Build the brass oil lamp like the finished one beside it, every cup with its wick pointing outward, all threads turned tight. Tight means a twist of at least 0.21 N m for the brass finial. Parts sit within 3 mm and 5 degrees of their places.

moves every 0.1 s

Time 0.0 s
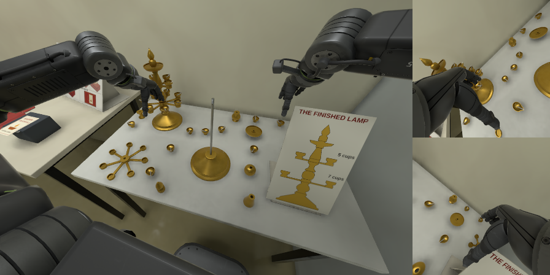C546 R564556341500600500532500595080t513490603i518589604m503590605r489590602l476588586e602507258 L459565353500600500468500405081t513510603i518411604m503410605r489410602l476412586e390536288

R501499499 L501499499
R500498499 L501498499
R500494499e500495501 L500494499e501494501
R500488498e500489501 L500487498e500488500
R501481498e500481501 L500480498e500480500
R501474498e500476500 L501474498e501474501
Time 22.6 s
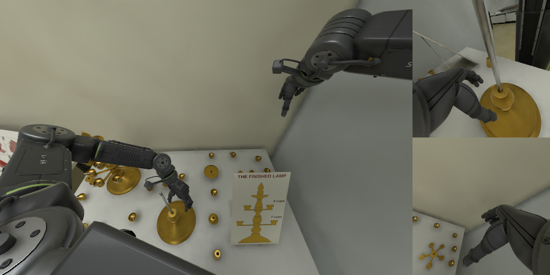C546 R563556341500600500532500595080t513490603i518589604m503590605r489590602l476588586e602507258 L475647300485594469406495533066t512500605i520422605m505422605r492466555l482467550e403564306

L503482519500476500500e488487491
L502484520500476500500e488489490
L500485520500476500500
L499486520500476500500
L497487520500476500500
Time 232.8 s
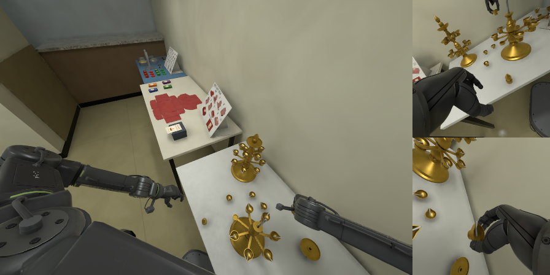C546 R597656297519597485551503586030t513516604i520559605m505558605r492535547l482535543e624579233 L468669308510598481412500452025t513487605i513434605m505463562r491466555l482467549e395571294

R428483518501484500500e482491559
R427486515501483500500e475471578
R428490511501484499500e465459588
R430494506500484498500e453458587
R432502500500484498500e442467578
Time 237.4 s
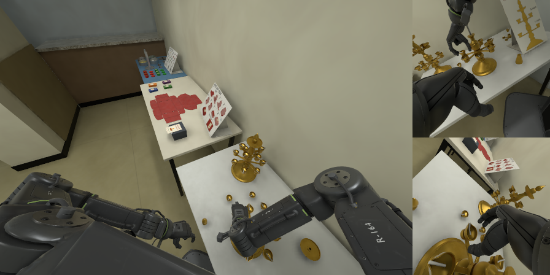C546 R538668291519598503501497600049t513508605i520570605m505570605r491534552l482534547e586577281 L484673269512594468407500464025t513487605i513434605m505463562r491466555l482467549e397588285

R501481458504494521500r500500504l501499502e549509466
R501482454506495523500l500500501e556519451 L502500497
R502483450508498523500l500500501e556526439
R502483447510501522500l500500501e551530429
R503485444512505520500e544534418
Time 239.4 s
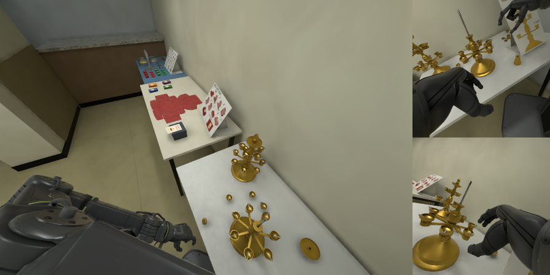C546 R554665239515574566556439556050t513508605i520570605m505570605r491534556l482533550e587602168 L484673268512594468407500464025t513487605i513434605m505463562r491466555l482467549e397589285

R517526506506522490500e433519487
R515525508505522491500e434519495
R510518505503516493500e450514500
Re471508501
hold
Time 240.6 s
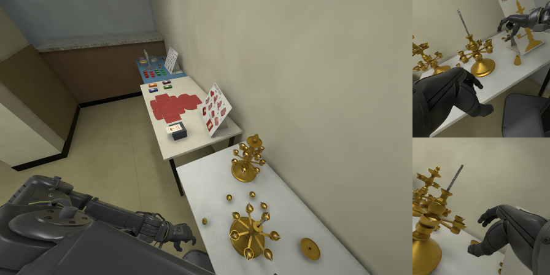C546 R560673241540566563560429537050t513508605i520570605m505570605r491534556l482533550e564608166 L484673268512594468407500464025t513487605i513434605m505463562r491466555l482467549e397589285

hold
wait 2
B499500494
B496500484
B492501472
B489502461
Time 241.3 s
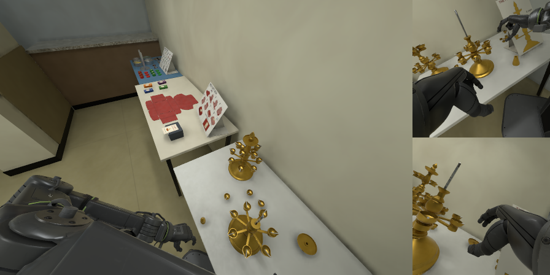C546 R560673241540567563560429537050t513508605i520570605m505570605r491534556l482533550e564608165 L484673268512594468407500464025t513487605i513434605m505463562r491466555l482467549e397589284

B486502450
B483502441
B481503434
B480503428
B479504423
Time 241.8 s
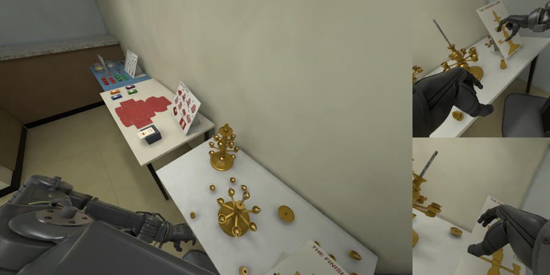C546 R560673242540566563560429537050t513508605i520570605m505570605r491534556l482533550e564608166 L484673268512594468407500464025t513487605i513434605m505463562r491466555l482467549e397589285

B478504420
B478504420
B478503422
B479503425
B480503429
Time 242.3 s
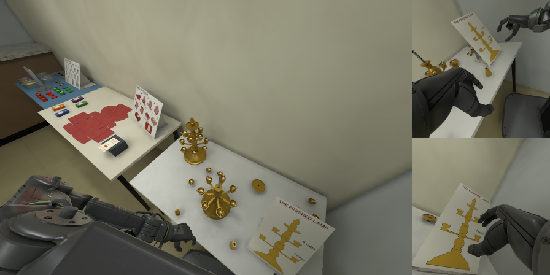C546 R560673242540566564560429537050t513508605i520570605m505570605r491534556l482533550e564608166 L484673268512594468407500464025t513487605i513434605m505463562r491466555l482467549e397589285

B482503436
B485503444
B487502453
B490502464
B493501475
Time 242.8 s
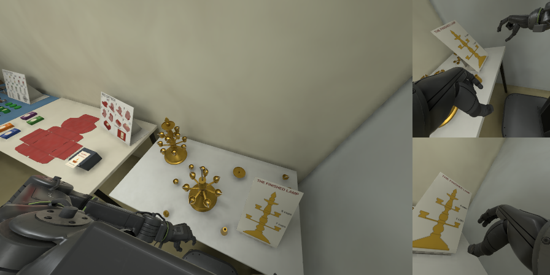C546 R560673242540566564560429537050t513508605i520570605m505570605r491534556l482533550e564608166 L484673268512594468407500464025t513487605i513434605m505463562r491466555l482467549e397589285

B497500487
R501500501
hold
hold
hold
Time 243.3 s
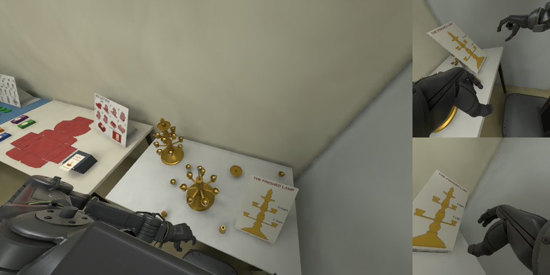C546 R560673242540566563560429537050t513508605i520570605m505570605r491534556l482533550e564608166 L484673268512594468407500464025t513487605i513434605m505463562r491466555l482467549e397589284

hold
R499490513e491498497 L505490504502494496500
R498479529499501499500e480497494 L510481508505487492500
R501466543e475497494 L513473512507482489500
R505458551499501498500e479500498 L513471513509480488500
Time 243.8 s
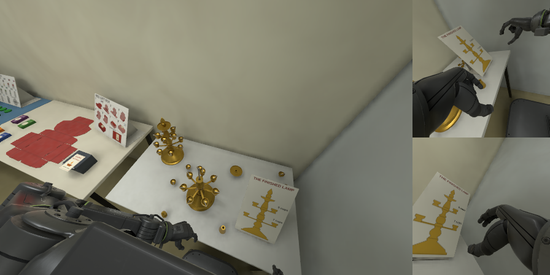C546 R559668249540567562560429537050t513508605i520570605m505570605r491534556l482533550e559608165 L487668270521594473411507455025t513487605i513434605m505463562r491466555l482467549e394589279

R510452554499501498500 L511471513510479488500
R515449554499501498500 L511471513510478488500
R520446551 L510472513511478488500
R524445546501499500500 L509473512512478489500
R526447537503498502500 L508474511512479489500e500509450
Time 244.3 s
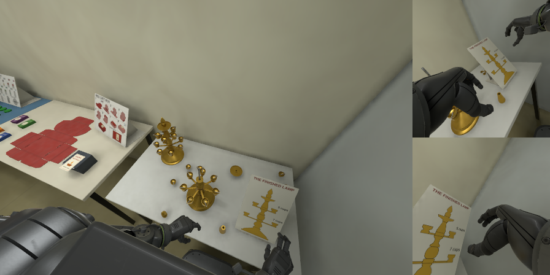C546 R566649269542567561560429537050t513508605i520570605m505570605r491534556l482533550e555610166 L492657276541591495430528434025t513487605i513434605m505463562r491466555l482467549e390591260

R525453527503498503500 L506474510513479490500e503509451
R518467516503498502500 L505475510513479490500e507510452
L504475509514478491500e510510452
L503476508514478491500e512510455
L501476507515478491500
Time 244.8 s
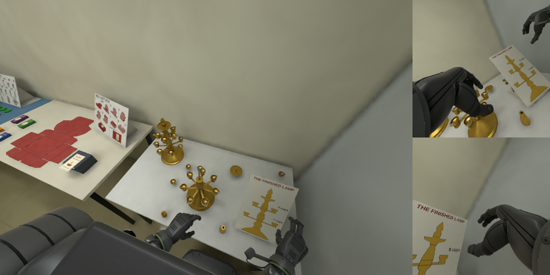C546 R572636277539567563561429537050t513508605i520570605m505570605r491534556l482533550e557610167 L494647281550583524456548424025t513487605i513434605m505463562r491466555l482467549e392595242

L499477506515479492500
R501500500 L496478505515479493500
L492480503515480494500
L490482501515481495500
L492488500511486496500
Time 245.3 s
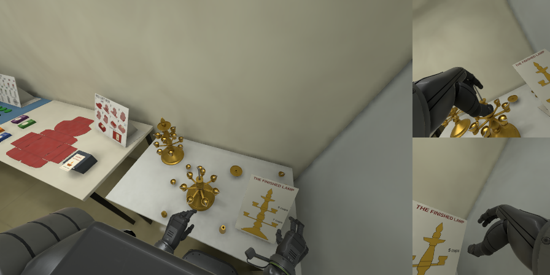C546 R572636277539566564560429536050t513508605i520570605m505570605r491534556l482533550e557610168 L491638283547571553482566427025t513487605i513434605m505463562r491466555l482467549e397597229

hold
L498498500
hold
hold
hold
R500501500 L501501500
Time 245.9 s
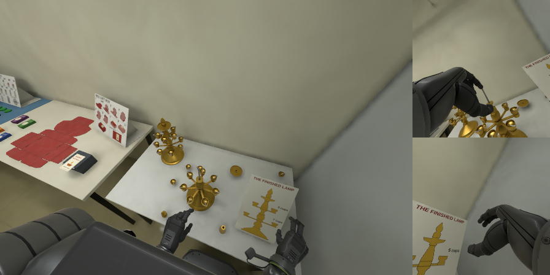C546 R572636277539566564560429536050t513508605i520570605m505570605r491534556l482533550e558610168 L490636283544566560489571430025t513487605i513434605m505463562r491466555l482467549e398598227

R500505500e500505500 L501505500e500506500
R500511501e500511500 L501510501e500512500
R501518501e500519500 L500517501e500519500
R501524501e500524500 L500524501e500524500
R501530500e500527500 L500530500e501528500
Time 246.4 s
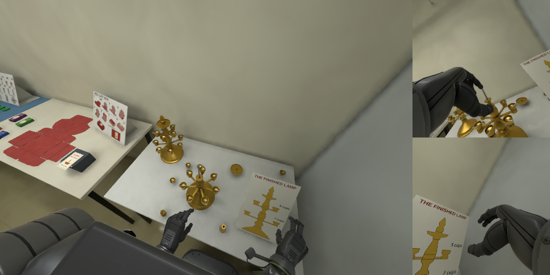C546 R572636277539566564560429536050t513508605i520570605m505570605r491534556l482533550e558609168 L490636284544567560489571430025t513487605i513434605m505463562r491466555l482467549e399597227

R500534500e500529501 L500534500e502531501
R500534500e500529501 L501534500e502531501
R500530501e500528500 L501530500e501530500
R501528501e500528500 L501528501e501528500
R501528501e500528500 L500527501e500528500
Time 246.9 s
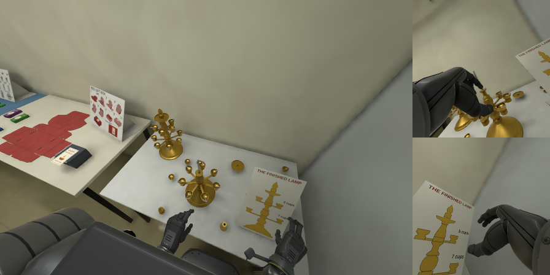C546 R572638277539566564560429536050t513508605i520570605m505570605r491534556l482533550e558610168 L490638284544566560489571430025t513487605i513434605m505463562r491466555l482467549e399597227

R501529500e500528500 L500529501e500529500
R500528500e500528499 L500528500e500529500
R500528500e500528500 L500528500e500529500
R500528500e500528500 L501528500e500529500
R500528500e500528500 L501528500e501529500
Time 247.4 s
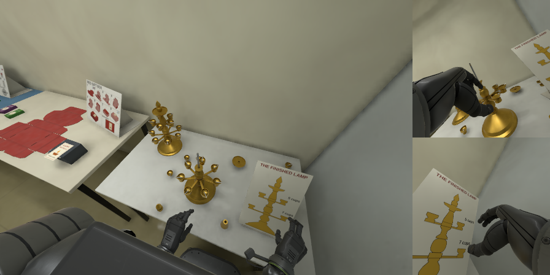C546 R572638277539566564560429536050t513508605i520570605m505570605r491534556l482533550e558609168 L490638284544566560489571430025t513487605i513434605m505463562r491466555l482467549e399597227

R500528500e500528500 L501528500e501529500
R500528501e500528500 L500528500e500528500
R501527501e500528500 L500527501e500528500
R501527501e500528500 L500527501e500528500
R501528500e500528500 L500527501e500528500
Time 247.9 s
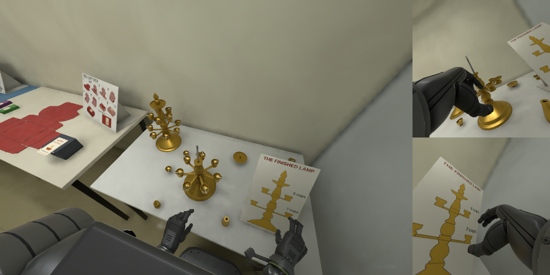C546 R572637277539566564560429536050t513508605i520570605m505570605r491534556l482533550e558609168 L490637284544566560489571430025t513487605i513434605m505463562r491466555l482467549e399597227

R500528500e500528500 L500528500e500529500
R500528500e500528499 L500527500e500529500
R500524500e500528499 L501524500e499528499
R500519500e500524499 L501519500e499523499
R501512500e500516499 L500513500e499516499
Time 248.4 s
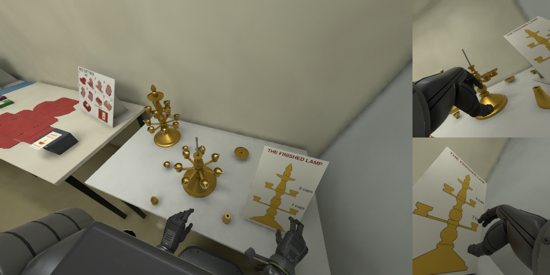C546 R572636277539566564560429536050t513508605i520570605m505570605r491534556l482533550e558610168 L490636284544567560489571430025t513487605i513434605m505463562r491466555l482467549e399597227

Le500508500
hold
hold
R500501501
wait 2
R497499489 L490506509499499501500
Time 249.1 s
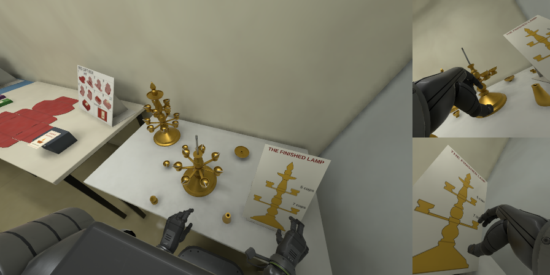C546 R572636277539566564560429536050t513508605i520570605m505570605r491534556l482533550e557610168 L490636284544567560489571430025t513487605i513434605m505463562r491466555l482467549e398598227

R493499478 L479512519497498501500
R488500465 L466514530495498502500
R486502458500501500500 L457511538493497502500
R486502458 L452503544491496503500
R488502463500500500500 L451495546490496503500
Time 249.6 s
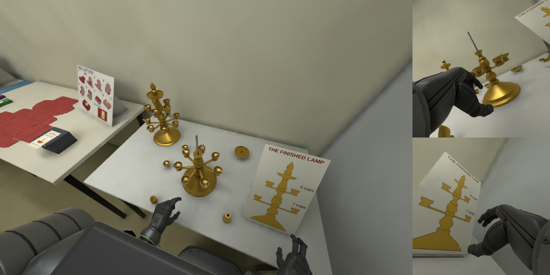C546 R567636262540566563561429536050t513508605i520570605m505570605r491534556l482533550e559602159 L475640297541572556490564424025t513487605i513434605m505463562r491466555l482467549e391591237

R492501476 L452487547489495503500
R496501487 L455482546488495503500e473441566
L462481540489496503500e480434580
L470481533490496503500e493430594
L477483528491497502500e515424610
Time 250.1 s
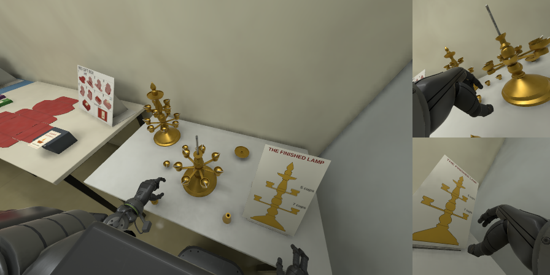C546 R566636258539566564560429536050t513508605i520570605m505570605r491534556l482533550e560597155 L458634312536581545492551415025t513487605i513434605m505463562r491466555l482467549e381568264

L479482527490497502500e537418615
L475476532488497503500e549406596
L467469539485497504500e550396558
L460462543484496504500e540395517
L456458544483496504500e520407476
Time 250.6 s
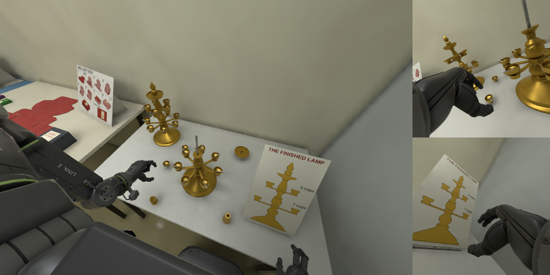C546 R565636257539566564560429536050t513508605i520570605m505570605r491534556l482533550e560597155 L447624326534590529492534406025t513487605i513434605m505463562r491466555l482467549e397531296

L456457542482498503500e497432444
L458457541482500501500e482459430
L460456540482502500500e475484431
L462457539483504499500
L466460535484506499500
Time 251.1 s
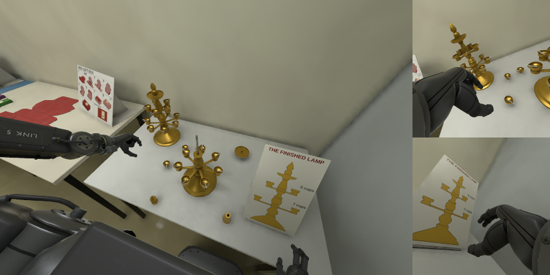C546 R566636258539566564560429536050t513508605i520570605m505570605r491534556l482533550e560597155 L431607342533594506489510401025t513487605i513434605m505463562r491466555l482467549e392514274

L472467529487506499500e490509485
L482478519491504499500e496505496
R501500500 Le500501501
hold
hold
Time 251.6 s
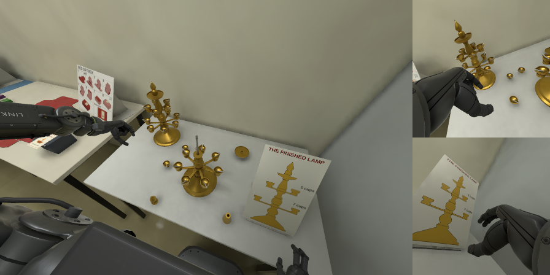C546 R566636257539566564561429536050t513508605i520570605m505570605r491534556l482533550e560597155 L425600348534594495485500401025t513487605i513434605m505463562r491466555l482467549e389516270

hold
hold
B500500496
B502500488
B503499475
B505499463
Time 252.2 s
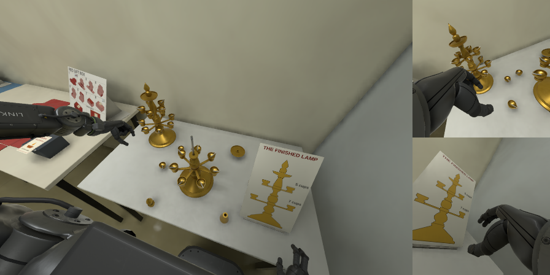C546 R566636258539566564560429536050t513508605i520570605m505570605r491534556l482533550e561597156 L425601348534594495485500401025t513487605i513434605m505463562r491466555l482467549e389516268

B506499452
B508498442
B508497434
B509497428
B510498424
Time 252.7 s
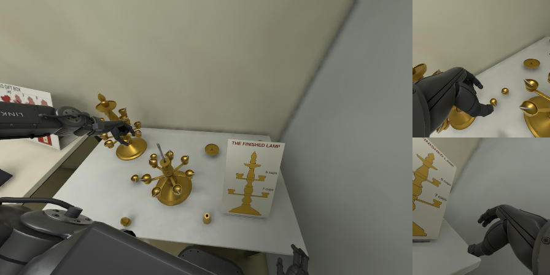C546 R566636257539566564561429536050t513508605i520570605m505570605r491534556l482533550e562597156 L425600348534594495485500401025t513487605i513434605m505463562r491466555l482467549e388516266

B510498421
B510497421
B510497424
B509498429
B508498435
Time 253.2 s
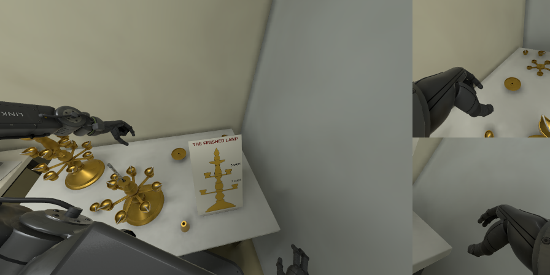C546 R566636257539566564561429537050t513508605i520570605m505570605r491534556l482533550e561597156 L425601348534594495485500401025t513487605i513434605m505463562r491466555l482467549e388516267

B507498443
B506498453
B505499464
B503500476
B501500489
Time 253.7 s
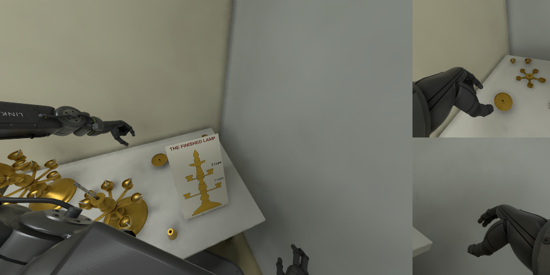C546 R565636257539566564561429537050t513508605i520570605m505570605r491534556l482533550e560597155 L425601348534594495485500401025t513487605i513434605m505463562r491466555l482467549e389516269

hold
hold
hold
hold
L496509506504500494500t500502500i500498500
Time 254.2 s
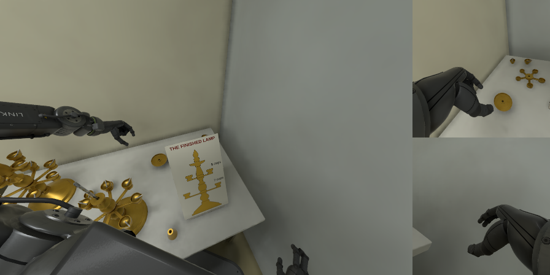C546 R566636257539566564560429536050t513508605i520570605m505570605r491534556l482533550e560597155 L425601348534594495485500401025t513487605i513434605m505463562r491466555l482467549e389516270

L493519512509500488500t500507500i500493500
L505529516512501482500
L524535517512503480500
L545538517510508481500
L558537518508513484500
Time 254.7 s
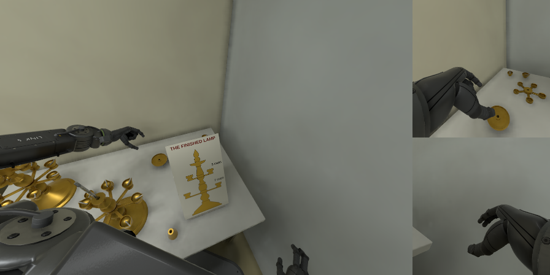C546 R566636258539566564560429536050t513508605i520570605m505570605r491534556l482533550e561597155 L432613355556583505483518403035t513493605i513428605m505463562r491466555l482467549e381542269

L562535518505518490500
L560532517503522495500
L555528515501524501500
L551526513500524504500
L547523512499524507500
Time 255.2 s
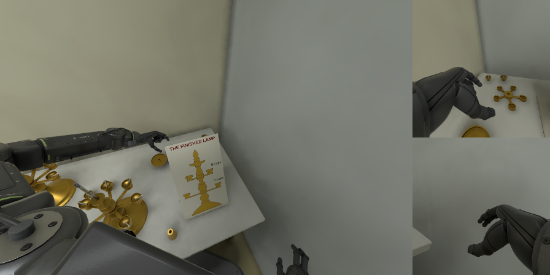C546 R566636257539566564561429537050t513508605i520570605m505570605r491534556l482533550e560597155 L455625360559580489455521413035t513494605i513428605m505463562r491466555l482467549e388558287

L545523512499524508500
L543522513499523510500
L543523513499523511500
L543523514500523511500
L543524514501523512500
